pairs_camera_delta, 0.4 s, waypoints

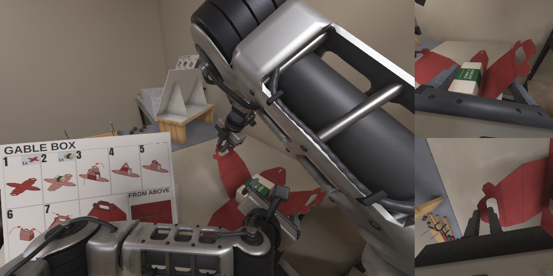R 58 38 573, -26 65 72, 58 70 -42, 19. L 183 167 385, 56 -7 83, 69 60 -41, 110. Base. Head -22 29. Camera 447, 0 -88 -48

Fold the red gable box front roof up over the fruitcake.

R: position x=+24 y=-7 z=-36 rotation rx=+0.2 ry=-0.1 rz=+0.1 grip=-5 | L: position x=-23 y=-18 z=+9 rotation rx=-2.5 ry=-2.1 rz=-8.6 | base forward=+0 left=+0 turn_left=+0.0
